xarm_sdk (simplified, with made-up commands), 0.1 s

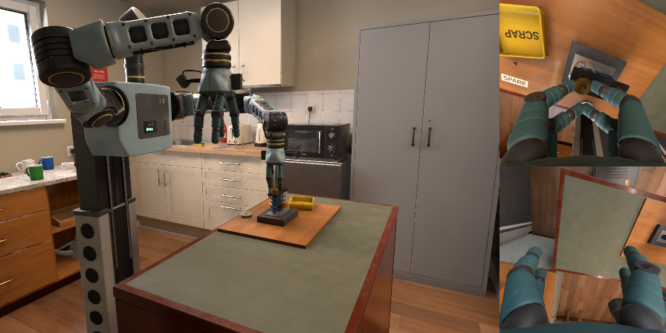R 482 -339 1200, 0 0 -100, 0 100 0, 112, tips 19 -66 131, 19 66 131, -19 66 131, -19 -66 131. L 516 101 986, 0 1 -100, 11 -99 -1, 15, tips 18 16 130, 19 -16 131, -19 -4 126, -19 4 126. Base. Camera 737 -995 1253, -27 95 -18, 96 27 -1
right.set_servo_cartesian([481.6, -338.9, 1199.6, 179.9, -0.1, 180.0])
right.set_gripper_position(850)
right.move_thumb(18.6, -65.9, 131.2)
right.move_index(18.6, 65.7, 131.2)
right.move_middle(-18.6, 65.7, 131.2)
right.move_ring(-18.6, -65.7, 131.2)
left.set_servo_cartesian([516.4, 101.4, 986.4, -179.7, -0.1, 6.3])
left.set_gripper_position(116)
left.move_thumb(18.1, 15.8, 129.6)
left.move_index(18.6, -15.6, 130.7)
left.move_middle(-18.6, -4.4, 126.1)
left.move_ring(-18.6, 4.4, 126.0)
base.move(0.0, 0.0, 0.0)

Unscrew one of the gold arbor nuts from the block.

right.set_servo_cartesian([481.5, -338.8, 1199.6, 179.9, -0.1, 180.0])
left.set_servo_cartesian([516.5, 101.0, 987.8, -180.0, -0.1, 6.7])
left.set_gripper_position(4)
left.move_thumb(18.1, -6.2, 118.6)
left.move_index(18.6, 18.4, 110.7)
left.move_middle(-18.6, 19.6, 109.1)
left.move_ring(-18.6, -19.6, 109.0)
base.move(0.1, -0.1, 0.0)
